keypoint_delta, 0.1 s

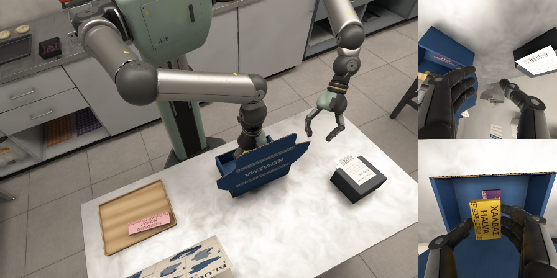R 65 753 475, -1 100 -1, 91 1 41, 45, tips 0 -32 145, 23 30 147, 0 30 146, -23 30 146. L 306 710 523, -30 78 -54, 89 3 -45, 44, tips 0 32 145, 23 -30 147, 0 -30 147, -23 -30 146. Base. Camera 867, -9 80 60, 99 11 0

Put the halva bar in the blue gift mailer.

R511543504516501505489500490t500519495i500490498m500490498r500490498 L500500500503500498495500502t500500500i500501500m500501500r500499500 B500500500
